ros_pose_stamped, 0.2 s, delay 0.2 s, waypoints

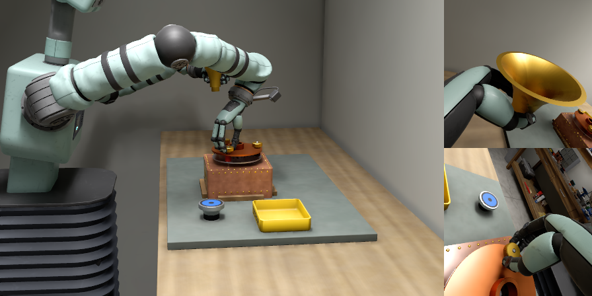R 493 -163 981, -1 1 -100, -80 -59 0, 18, tips 14 25 104, 20 56 105, 5 54 105. L 498 303 1078, 0 -95 -31, -100 0 0, 28, tips 13 -18 105, 19 -59 105, 6 -59 106. Base. Camera 350 -1661 1363, 8 97 -25, 100 -9 -1
right_pose: {position: {x: 0.4927, y: -0.1627, z: 0.9813}, orientation: {x: -0.893, y: 0.450, z: 0.005, w: 0.003}}
right_gripper: {position: 0.0179}
right_thumb: {thumb_x: 0.0139, thumb_y: 0.0247, thumb_z: 0.1041}
right_index: {index_x: 0.0198, index_y: 0.0561, index_z: 0.1051}
right_middle: {middle_x: 0.0050, middle_y: 0.0543, middle_z: 0.1050}
left_pose: {position: {x: 0.4982, y: 0.3035, z: 1.0783}, orientation: {x: 0.572, y: -0.572, z: 0.417, w: 0.414}}
left_gripper: {position: 0.0285}
left_thumb: {thumb_x: 0.0128, thumb_y: -0.0179, thumb_z: 0.1046}
left_index: {index_x: 0.0194, index_y: -0.0586, index_z: 0.1052}
left_middle: {middle_x: 0.0060, middle_y: -0.0594, middle_z: 0.1056}
base: {forward: 0.0000, left: 0.0000, turn_left: 0.000}

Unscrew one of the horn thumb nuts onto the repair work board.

right_pose: {position: {x: 0.4937, y: -0.1631, z: 0.9820}, orientation: {x: -1.000, y: -0.006, z: 0.000, w: -0.001}}
right_gripper: {position: 0.0034}
right_thumb: {thumb_x: 0.0129, thumb_y: 0.0426, thumb_z: 0.0981}
right_index: {index_x: 0.0182, index_y: 0.0446, index_z: 0.1015}
right_middle: {middle_x: 0.0044, middle_y: 0.0453, middle_z: 0.1012}
left_pose: {position: {x: 0.4978, y: 0.3032, z: 1.0788}, orientation: {x: 0.572, y: -0.572, z: 0.417, w: 0.414}}
left_gripper: {position: 0.0142}
left_thumb: {thumb_x: 0.0143, thumb_y: -0.0312, thumb_z: 0.1022}
left_index: {index_x: 0.0185, index_y: -0.0507, index_z: 0.1034}
left_middle: {middle_x: 0.0058, middle_y: -0.0536, middle_z: 0.1040}
base: {forward: -0.0001, left: 0.0001, turn_left: 0.001}
